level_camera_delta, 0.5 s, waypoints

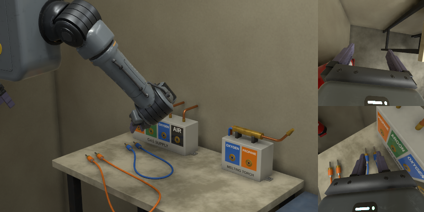R -100 737 1986, -30 72 62, 90 0 44, 32. L -681 689 2201, 42 87 27, 67 -9 -74, 94. Base. Camera 1674, -1 31 95, 100 2 0

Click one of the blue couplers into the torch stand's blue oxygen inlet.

R503518506500500500500 L500500500 B500500500
